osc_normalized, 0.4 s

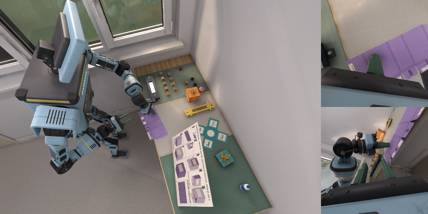R 308 -58 71, 89 45 1, 25 -48 -84, 40. L 486 -20 16, 43 -13 -89, -31 -95 -1, 0. Base. Camera 559 -600 1142, -1 49 -87, 99 -8 -6

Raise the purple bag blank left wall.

[0.000, 0.000, 0.000, 0.000, 0.000, 0.000, 0.27, -0.063, -0.025, 0.000, 0.008, -0.010, 0.048, 0.99, 0.000, 0.000, 0.000]
